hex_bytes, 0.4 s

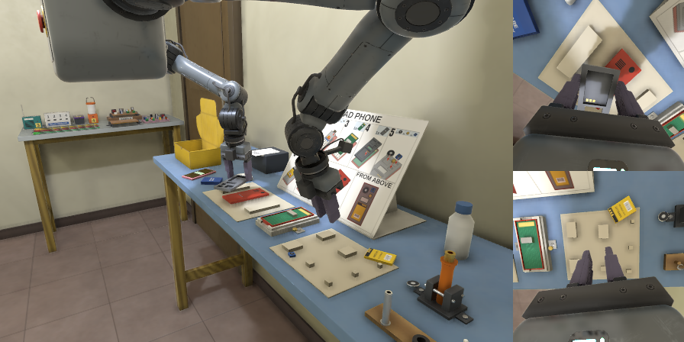R 157 331 725, 32 92 23, 58 0 -81, 26. L -67 375 1149, 8 99 15, 88 0 -47, 64. Base. Camera 1382, -1 30 95, 100 2 0

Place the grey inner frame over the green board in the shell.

800800800800800800B8E7349307D68AE80D486627800800800
